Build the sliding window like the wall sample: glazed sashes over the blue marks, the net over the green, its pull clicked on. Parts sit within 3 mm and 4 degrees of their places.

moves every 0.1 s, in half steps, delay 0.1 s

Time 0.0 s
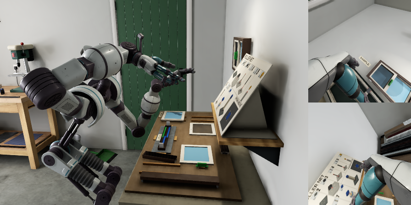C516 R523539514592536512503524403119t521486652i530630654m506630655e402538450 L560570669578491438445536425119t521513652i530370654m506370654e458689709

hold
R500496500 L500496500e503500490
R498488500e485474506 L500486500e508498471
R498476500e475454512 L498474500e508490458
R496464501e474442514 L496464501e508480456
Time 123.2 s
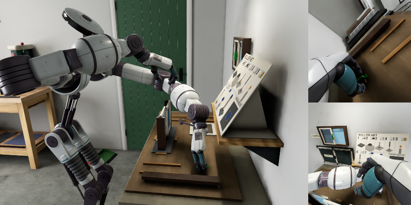C516 R513551530513584553598498479028t521534653i530582654m505583654e390524436 L554648498522598503522492597032t521468653i530416655m505416654e511570624

hold
Li500502500m500501500
Lt500497500i500505500m500505500
Li500505500
Lt500496500i500505500m500505500
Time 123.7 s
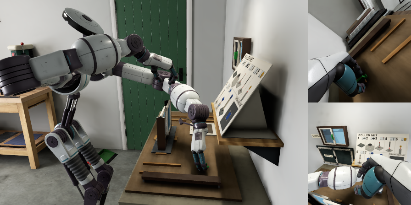C516 R513551530513584553598498479028t521534653i530582654m505583654e390524436 L554648498522597503522492597026t522466653i530420655m505420654e511570624

Lt500497500i500505500m500505500
Lt500497500i500505500m500505500
Lt500497500i500505500m500505500
Lt500497500i500506500m500505500
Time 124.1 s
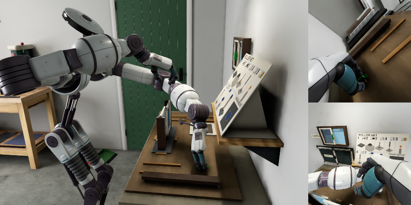C516 R513551530513584553598498479028t521534653i530582654m505583654e390524436 L554648498522597503522492597016t522462653i530427655m505426654e511570624

Lt500497500i500506500m500505500
Lt500496500i500501499m500505500
Li500500499m500505500
Lt499496500m500505500
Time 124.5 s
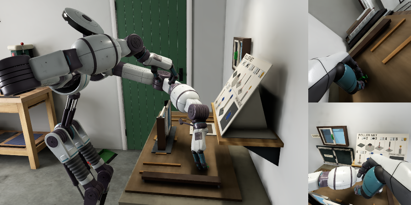C516 R513551530513584553598498479028t521534653i530582654m505583654e390524436 L554648498522597503522492597008t522459653i530428654m505432655e511570624

Lt499496500
Lt500496499i500503499m501502499
Lt501487496i500510497m501505497
Lt503477491i499516494m501508495
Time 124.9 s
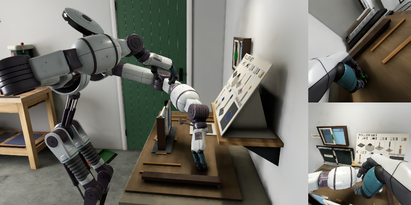C516 R513551530513584553598498479028t521534653i530582654m505583654e390524436 L554648498522597503522492597005t522456653i530429654m506433655e511570624

Lt503475490i499516493m501510494
Li499516494m501511495
Lt503476491
L500502500
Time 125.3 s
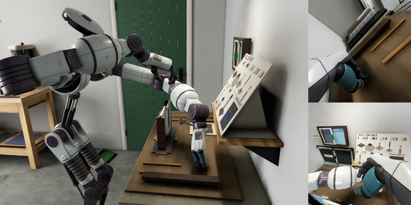C516 R513551530513584553598498479028t521534653i530582654m505583654e390524436 L554648498522597503522492597002t522455652i529431654m506433655e511570624

hold
L500500500
L500486502
L499468504500502498500
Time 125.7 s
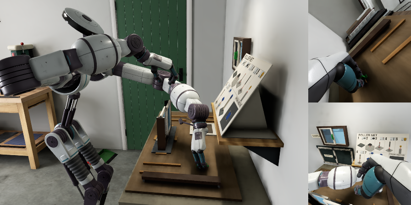C516 R513551530513584553598498479028t521534653i530582654m505583654e390524436 L553647498522597503523492597002t522455652i529432654m506434655e512569625

L496456517499504494500
L490454530499510490500
L485458549500518484500e523464565
L485462563499522480500e523460579
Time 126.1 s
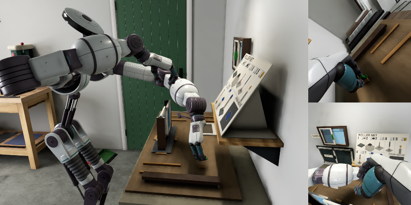C516 R513551530513584553598498479028t521534653i530582654m505583654e390524436 L552637504531595500529491595002t522455652i529432654m506434655e516563635

L486466571499526480500e518468586
L488468570499528480500e512474585
L490474570501530480500e510478581
L494478570501530482500e505482576
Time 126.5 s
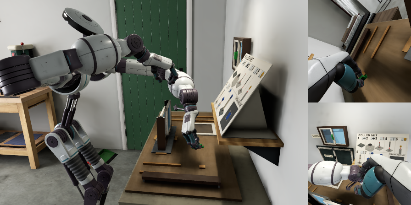C516 R513551530513584553598498479028t521534653i530582654m505583654e390524436 L550630519545589491546485588002t522455652i529432654m506434655e519556653

L500484571502532486500e500490573
L506482570502532486500e498490569
L508494570504534487500
L511496565505534489500
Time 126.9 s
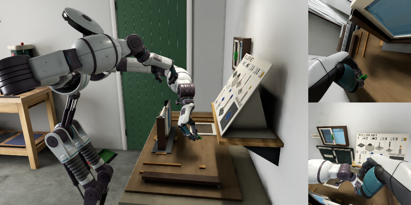C516 R513551530513584553598498479028t521534653i530582654m505583654e390524436 L551626534553583481563477574002t522455652i529432654m506434655e519555669

L514498559505532493500
L513502551505528495500
L512504539506520497500e497500525
L510504527504514499500e498498514
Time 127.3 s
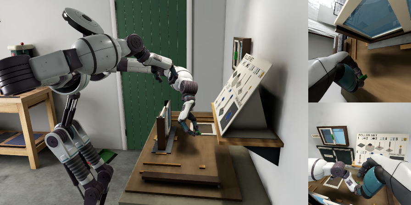C516 R513551530513584553598498479028t521534653i530582654m505583654e390524436 L554626546552581472576471558002t522455652i529432654m506434655e517556678

hold
L500500502
hold
L500500500
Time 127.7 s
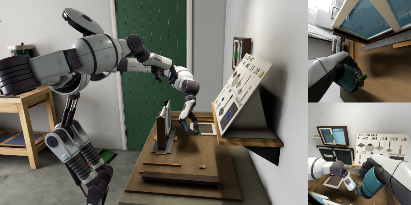C516 R513551530513584553598498479028t521534653i530582654m505583654e390524436 L554627546551581472577471556002t522455652i529432654m506434655e517556679

hold
hold
B500502500
B500507500
B501514500
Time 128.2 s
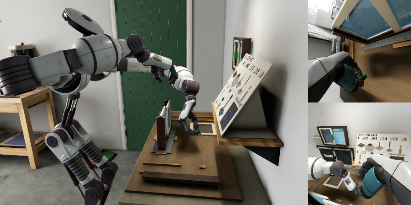C516 R513551530513584553598498479028t521534653i530582654m505583654e390524437 L554627547551582472577471556002t522455652i529432654m506434655e517556680

B501521500
Lt502476491m500511494 B501527500
B502531499
B502533499
